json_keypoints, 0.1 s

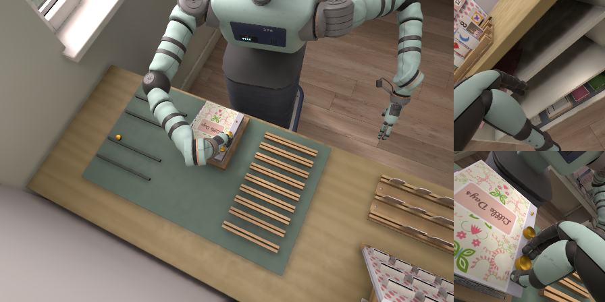R 522 -42 852, -1 0 -100, -90 43 1, 28, tips 13 19 105, 17 59 105, 3 60 106. L 247 505 720, -1 0 -100, -100 0 1, 81, tips 13 10 103, 18 -89 104, 3 -90 105. Base. Camera 886 182 1832, -34 -19 -92, -26 96 -10
{"right": {"points": [523.1, -41.4, 972.4, 543.7, -52.0, 852.2, 500.4, -31.2, 852.6], "thumb": [13.1, 18.9, 104.9], "index": [17.4, 59.3, 105.5], "middle": [3.4, 59.6, 105.8]}, "left": {"points": [247.4, 505.2, 839.7, 196.4, 504.8, 720.0, 297.0, 504.9, 719.4], "thumb": [12.7, 10.3, 103.3], "index": [17.8, -89.0, 104.3], "middle": [3.4, -89.5, 105.2]}, "base": [0.0, 0.0, 0.000]}

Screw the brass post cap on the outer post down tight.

{"right": {"points": [523.3, -41.3, 972.9, 546.8, -41.4, 852.8, 498.9, -40.9, 853.0], "thumb": [12.4, 19.3, 104.9], "index": [17.5, 59.3, 105.9], "middle": [3.4, 59.5, 105.8]}, "left": {"points": [247.4, 505.6, 839.6, 196.4, 505.0, 720.0, 297.0, 505.1, 719.3]}, "base": [0.0, -0.1, 0.000]}
